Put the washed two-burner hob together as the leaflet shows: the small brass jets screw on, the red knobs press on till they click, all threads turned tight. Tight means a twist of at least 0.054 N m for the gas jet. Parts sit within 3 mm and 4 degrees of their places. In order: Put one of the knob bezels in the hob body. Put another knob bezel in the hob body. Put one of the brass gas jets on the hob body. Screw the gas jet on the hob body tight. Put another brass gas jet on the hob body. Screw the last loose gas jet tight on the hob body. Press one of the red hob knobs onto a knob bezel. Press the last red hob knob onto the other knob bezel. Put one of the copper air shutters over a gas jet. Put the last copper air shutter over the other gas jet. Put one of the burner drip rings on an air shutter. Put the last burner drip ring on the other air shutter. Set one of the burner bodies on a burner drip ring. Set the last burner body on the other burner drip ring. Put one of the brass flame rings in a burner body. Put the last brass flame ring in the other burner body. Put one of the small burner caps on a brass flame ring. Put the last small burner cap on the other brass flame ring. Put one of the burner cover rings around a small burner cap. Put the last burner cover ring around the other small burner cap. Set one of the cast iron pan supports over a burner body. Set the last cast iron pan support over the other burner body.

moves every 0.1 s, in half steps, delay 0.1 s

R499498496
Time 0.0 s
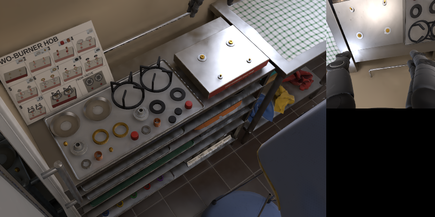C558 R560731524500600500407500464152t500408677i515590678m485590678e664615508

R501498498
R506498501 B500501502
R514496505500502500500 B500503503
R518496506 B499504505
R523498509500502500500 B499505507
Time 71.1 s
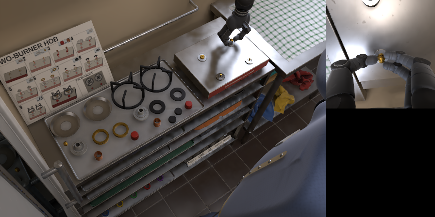C558 R595787529500600500411500455013t500481659i515517660m485516660e690664491

R498496499500402500500
R497496497500402500500
R497498497502400500500
R497498497502400500500e497492503
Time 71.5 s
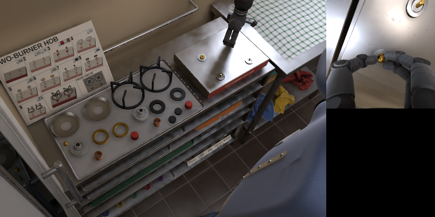C558 R595787529500600499463500407013t500481659i515517660m485516660e689663492

R497496497500402500500
R497494497500402500500
R499496496500402500500e492494502
R501498496500402500500
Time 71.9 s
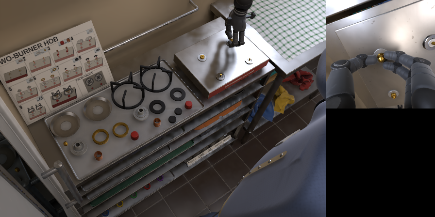C558 R594787529500600500534500406013t500481659i515517660m485516660e688662492

R499496496500402500500
R499496494500400500500
R499496494502400500500e492494502
R499496494502402500500
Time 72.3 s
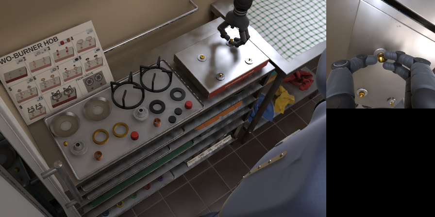C558 R594787529500600499583500444013t500481659i515517660m485516660e688661492

R499496496500402500500
R501496496500404500500e496492501
R501498496500416500500
R501496496500432500500t500503500i500498501m500498501
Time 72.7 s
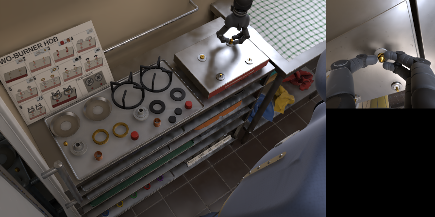C558 R594787528500600500598500519013t500481659i515517660m485516660e687659492

R501496496500456500500t500505500i500496501m500495501
R499496496500478500500t500505500i500495500m500495500
R499496496500492500500t500505500i500495500m500494500
R501496498500496500500t500499499i500500499m500494499
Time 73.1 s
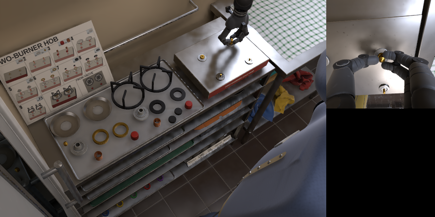C558 R594787528500600500589500546005t500485659i515514661m485512661e687658492

R501496498t500500499i500499499m500499499
Rt500503497i500496498m500498498
R499496496500518500500t500506496i500495497m500498497
R500496498500540500500t500504498i500497499m500499499
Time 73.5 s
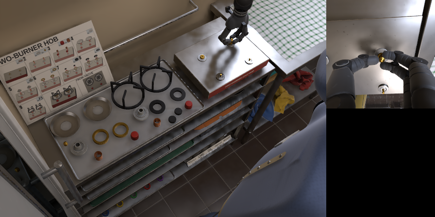C558 R594787528500600500589500546003t500485658i515513660m485509659e687658492

R500496498500566500500t500504498i500496498e499504502
R501496498500588500500t500505498m500498500
R502496500500598500500i500495498m500498499
R502498500502602500500t500506497m500497499e504510499
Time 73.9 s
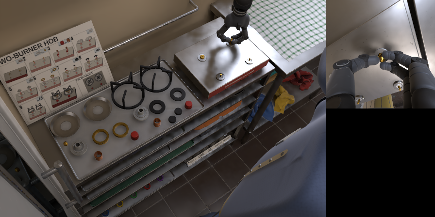C558 R594787529500600499600500495002t500486658i515512660m485508659e687658493

R501496498502600500500t500508496i500494497m500496498
R501496498500600500500
R503496497500600502500e500508498
R503496497500600500500
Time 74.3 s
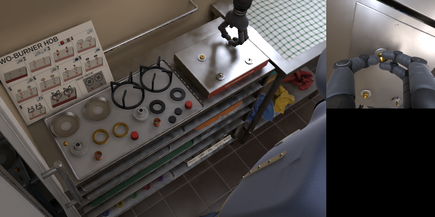C558 R594787529500600499571500430001t500486658i515511660m485507658e687661492

R505496497500600500500
R505498495500600500500
R505498495500600500500e504506499
R505496495500600500500
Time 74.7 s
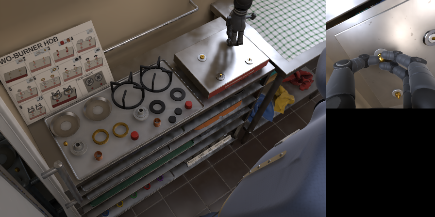C558 R594787529500600499507499400000t500486658i515511659m485507658e688662492

R504496493502600500500
R504498493502600500500
R502498493500600500500
R502496491500600500500e501504498
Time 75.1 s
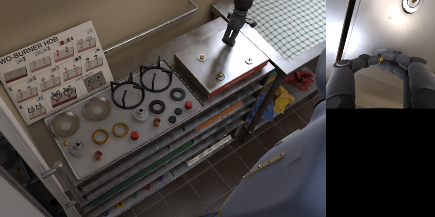C558 R595787529500600500438500421000t500486658i515510659m485508658e689664492

R502496491500600500500e500500502
R502498491500602500500e500506500
R500500492500600500500e500510500
R498500492500600500500t500504497i500500501m500498499e500506498
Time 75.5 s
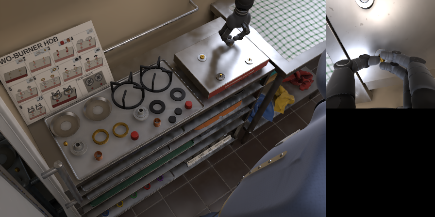C558 R595786529500600500402500482000t500487657i515507657m485508658e690664491

R498500492500600500500
R498500492500600500500
R499502494500586500500t500506498i500501501m500495499
R499504494500568500500
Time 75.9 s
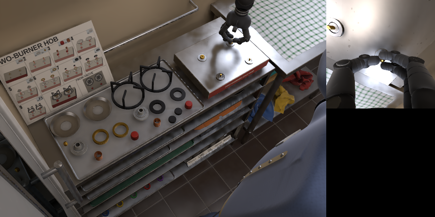C558 R595786528500600500414500551000t500487657i515504656m485511659e691665491

R497504497500540500500t500507497i500501501m500493498
hold
R498502499500502500500t500507496i500500501m500494497
hold
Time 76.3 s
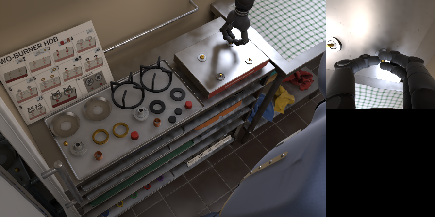C558 R595786528500600500429500570000t500488658i515504655m485508659e691667491

hold
Rt500505497i500503502m500497499
R498502499500498500500t500499499i500508503m500503500
R498502499500496500500t500494501i500512505m500508502
R498502499500492500500t500493501i500514505m500509502
R498502499500476500500t500493502i500515506m500510502e495496503
R500502498500456500500t500497501i500513506m500509503
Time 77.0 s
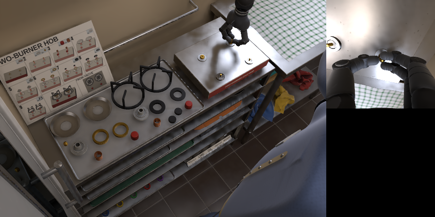C558 R595786528500600500427500569004t500484658i515509656m485512658e691667491

R500496498500432500500i500504502m500503501
R501494498500412500500t500501500i500499500m500499500
R501496498502402500500i500497499e497494503
R501498498502400500500
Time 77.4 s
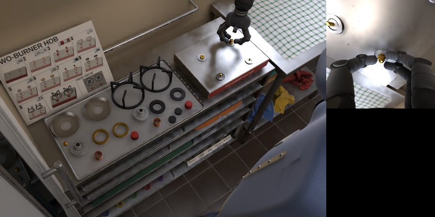C558 R595786528500600499404500530016t500481659i515520661m485519661e690666491

R498496499500400500500
R500498500500400500500e497494503
R498496500500400500500
R498496499500398500500
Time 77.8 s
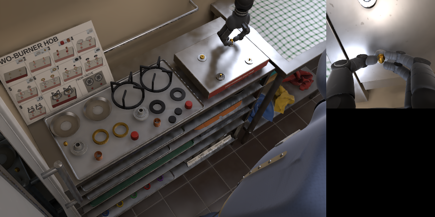C558 R595787529500600500409500459013t500482659i515518661m485517660e690664491

R497496497500402500500
R499496496502418500500e496494501
R500496498502438500500t500503500i500495500m500495500
R498496499500462500500t500504500i500494500
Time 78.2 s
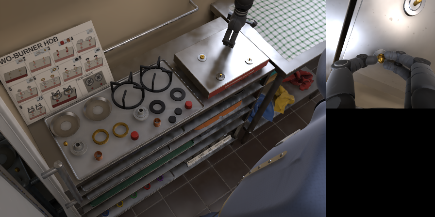C558 R595787529500600500456500410013t500482659i515518661m485517660e689663492

R499496496500482500500t500504500m500495500
R499496496500492500500t500499500i500494500m500495500
Ri500494499m500499499
R499498496500498500500t500502499i500499499m500498499
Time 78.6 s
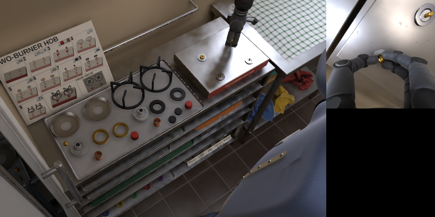C558 R595787529500600500474500404006t500483659i515512661m485513661e689663492

R499498496500502500500t500505497i500499498m500497498
R500496498500522500500t500507496i500498497m500495497
R501496496500546500500t500507496i500497498
R501496496500572500500i500497498
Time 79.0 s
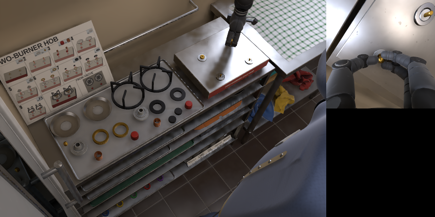C558 R595787529500600499469499405004t500484658i515510659m485512660e689663492

R501496494500590500500t500507497i500496498m500496498e502504501
R502496493500598500500
R501496494502600500500t500507496i500496498m500495498
R500498492500602500500t500508497i500497499m500494498e500508502
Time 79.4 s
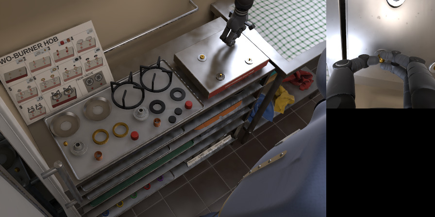C558 R595787529500600499421499439000t500486658i515507658m485510659e690664491

R500498492500602500500e499506502
R501500494500602500500t500505498i500500501m500495499e500506500
R499502494500602500500
R499502494500596500500
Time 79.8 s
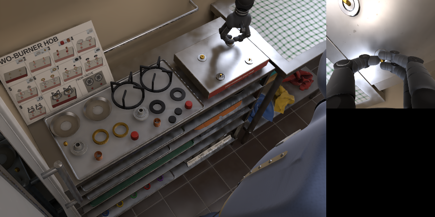C558 R595786529500600500400500498000t500487658i515504657m485509659e690665491

R499502494500580500500t500507497i500501501m500493497
R499502494500558500500
R499502496500530500500
R499504496
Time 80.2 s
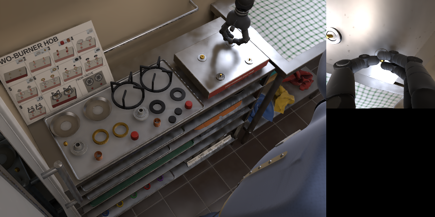C558 R595786528500600500420500560000t500487658i515501655m485511660e691666491

Rt500508495i500500501m500492497
hold
Rt500507496i500501502m500495498
Rt500503498i500506503m500500499
Rt500496500i500514504m500507501
Rt500492500m500511501
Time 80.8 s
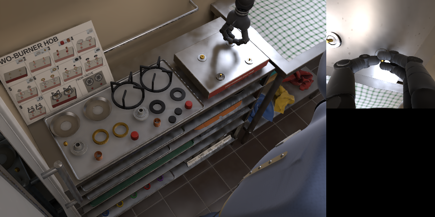C558 R595786528500600500423500563000t500487658i515502655m485508658e691666491

Rt500490502i500517505m500512502
Rt500494501i500517506m500511503
Ri500509503m500505502
Ri500502501m500501501
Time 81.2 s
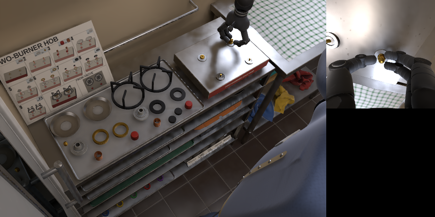C558 R595787528500600500423500563019t500479659i515520660m485520660e691667491

Rm500499500
Ri500498499
hold
hold
R499476496e500488502
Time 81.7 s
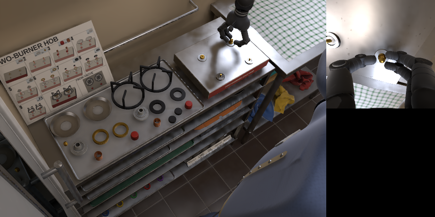C558 R595787528500600500423500563019t500478659i515520660m485520660e691667491

R499456496
R500442498
R501450496
R500468498
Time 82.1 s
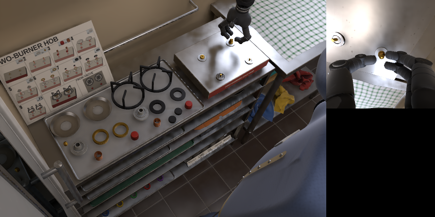C558 R595780528500600500423499563019t500478659i515520660m485520660e692664490

R500486498
hold
hold
Rt500498503i500502503m500502503
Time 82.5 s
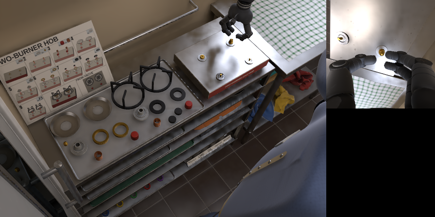C558 R595776528500600500423500563019t500478659i515520660m485520660e693663490

Rt500484513i500517513m500517513
Rt500461520i500543520m500543520
Rt500443516i500558515m500558515
Rt500446505i500552505m500552505
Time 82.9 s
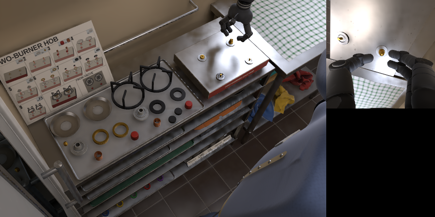C558 R595776528500600500423500563051t500463672i515537673m485537674e693663490

Rt500469499
Rt500484497i500514498m500514497
Ri500505499
hold
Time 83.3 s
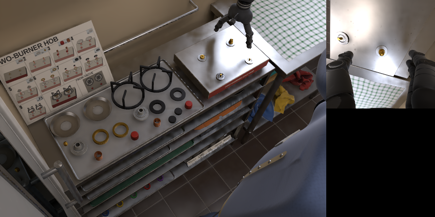C558 R595776528500600500423500563152t500411678i515588679m485588679e693663490

R497492495t500508500i500491500m500493500
R491486490500498500500t500512500i500489500m500489500
R476480479500492500500i500490499m500489499
R459478465500486500500t500508499i500490499m500490499
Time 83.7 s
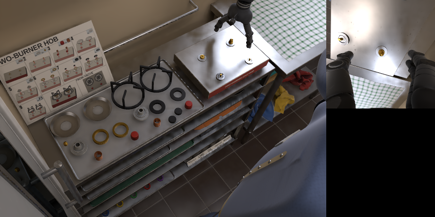C558 R595776528500600500423500563150t500413678i515585679m485586679e692663490

R438480447500482500500t500507499i500490499m500489499e455482517
R425484434500482500500t500507500i500488500m500488500e444472522
R414486426500482500500t500507500i500488500m500488500e432464525
R414490424500482500500t500507500i500487500m500487500e426468524
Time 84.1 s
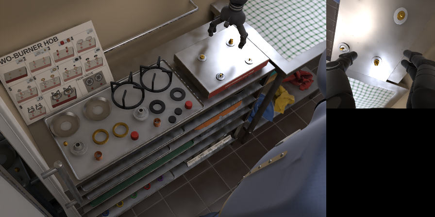C558 R582772518500600500416499554121t500425677i515570678m485569678e684659494

R412490426498482500500t500507500i500488500m500487500e421478523
R414492426498482500500t500508499i500488500m500487500e416488520
R412494424498482500500t500508499i500489500m500494500e412492519
R412494426500482500500t500509500i500495500m500495500e412494517
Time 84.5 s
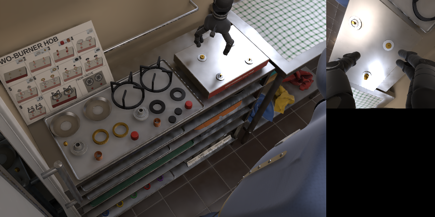C558 R564770503500600500409500542098t500434677i515555678m485554678e667653499

R410494425500482500500t500510500i500496500m500496500e409496516
R414498424498482500500t500510500e408500512
R414498424499482502500t500499500i500499500m500499500e405494506
R412498426500484502500t500502500i500495500m500495500e398472502
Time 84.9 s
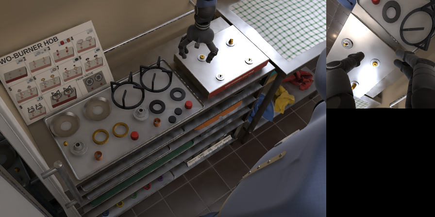C558 R546770488501600500405501530081t500445676i515549678m485549678e646652502

R412500424500482502500t500504500i500499500m500499500e392470497
R414498426500482500500i500497500m500497500e396484494
R414500426498482500500t500511499i500494499m500494499e399500491
R412500426498482500500t500501500i500501500m500500501e401504489
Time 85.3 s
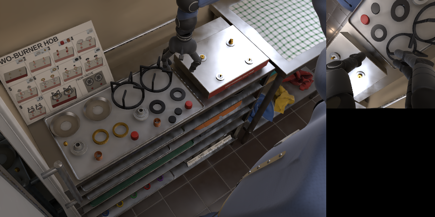C558 R529771475500600500402500519076t500448676i515546678m485546678e623646501

R414502426500482502500t500500501i500503500m500503500e402504484
R414502424500482502500t500497501e398506479
R412502424500482500500t500499500e397506475
R412502426500482500500m500501500e398506471
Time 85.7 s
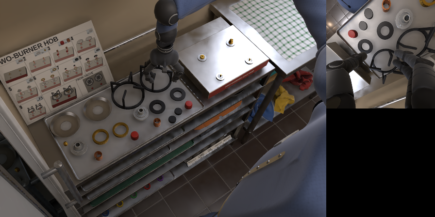C558 R509772458500600500400500504073t500451677i515547678m485547678e600646498

R412506426500482502500e402512468
R412504426500482502500e403512464
R414506426500482502500e406512461
R414506426500482502500e404512453
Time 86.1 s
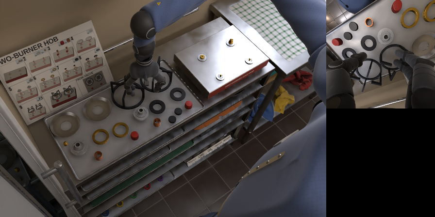C558 R490773443500600500400500491074t500451676i515547678m485548678e578647490

R414508424500482502500e405510449
R412506426500484500500e409514448
R414508426500484500500e413514445
R412510426500482502500e411514437
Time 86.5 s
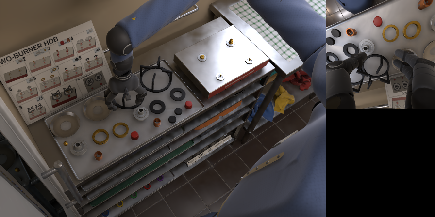C558 R472775428501600500402501479074t500451676i515547678m485548678e557649479

R414512426500482502500e417514436
R412512426500482502500e418516431
R414516426500482502500e418518425
R414516426500482502500
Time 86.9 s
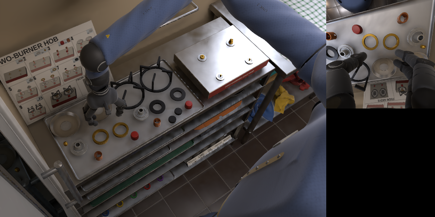C558 R453778413501600500406501466074t500451676i515547678m485548678e539651465

R415520428500482502500
R418524431500482502500
R430530439500482502500e438526422
R448534453500482502500
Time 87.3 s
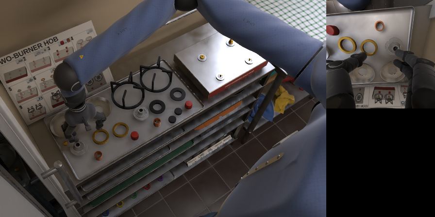C558 R438782400501600500410501456074t500451676i515547678m485548678e523656448

R466530469501484504500
R487526487500490502500
R500516498500494502500
hold
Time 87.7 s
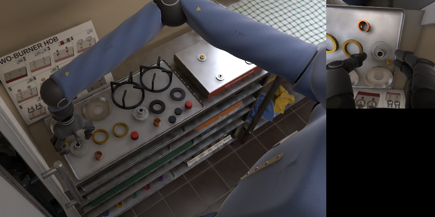C558 R427789391501600500417501445074t500451676i515548678m485548678e515660438

hold
hold
hold
hold
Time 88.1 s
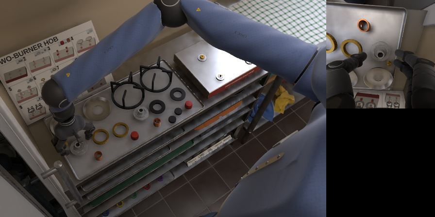C558 R427790392500600500417500444074t500451676i515548678m485548678e516660438

hold
R502500500
R504500499
hold
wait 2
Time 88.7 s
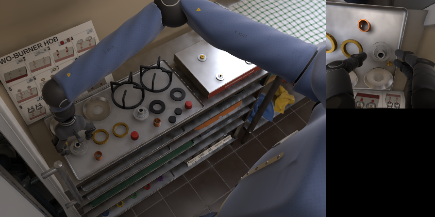C558 R428791392500600500417500444074t500451676i515548678m485548678e516661439

R501510498
R501522498
R503528495
R503526497
R503522497
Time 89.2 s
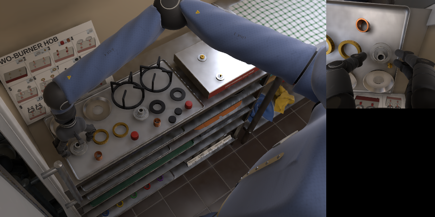C558 R428794391500600500417500444074t500451676i515548678m485548678e515663438

R501518498
R500510498
R501506498
R501502498
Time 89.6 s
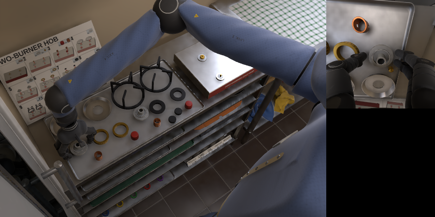C558 R428799391500600500417500444074t500451676i515548678m485548678e515667438

hold
Rt500504500i500496500m500496500
Rt500505500i500495500m500495500
Rt500505500m500495500
